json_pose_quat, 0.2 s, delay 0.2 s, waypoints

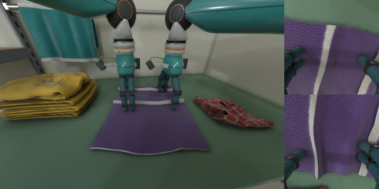R 507 -95 879, 1 0 -100, 99 13 1, 98, tips 0 -58 146, 12 57 147, -12 56 147. L 494 47 882, 0 -1 -100, 99 11 0, 98, tips 0 58 146, 12 -57 147, -12 -57 147. Base. Head 0 30. Camera 198 0 1063, 87 0 -50, 0 -100 0
{"right": {"position": [0.507, -0.095, 0.879], "rotation": [0.004, 0.660, 0.751, 0.002], "gripper": 0.098, "thumb": [0.000, -0.058, 0.146], "index": [0.012, 0.057, 0.147], "middle": [-0.012, 0.056, 0.147]}, "left": {"position": [0.494, 0.047, 0.882], "rotation": [0.004, 0.667, 0.745, -0.004], "gripper": 0.098, "thumb": [0.000, 0.058, 0.146], "index": [0.012, -0.057, 0.147], "middle": [-0.012, -0.057, 0.147]}, "base": [0.000, 0.000, 0.000], "head": [-0.001, 0.524]}

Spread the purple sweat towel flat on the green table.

{"right": {"position": [0.513, -0.093, 0.877], "rotation": [0.004, 0.661, 0.751, 0.001], "gripper": 0.126, "thumb": [0.000, -0.077, 0.145], "index": [0.012, 0.078, 0.146], "middle": [-0.012, 0.074, 0.146]}, "left": {"position": [0.500, 0.049, 0.882], "rotation": [0.005, 0.667, 0.745, -0.003], "gripper": 0.119, "thumb": [0.000, 0.067, 0.146], "index": [0.012, -0.069, 0.147], "middle": [-0.012, -0.069, 0.147]}, "base": [0.001, 0.000, 0.000], "head": [-0.003, 0.523]}
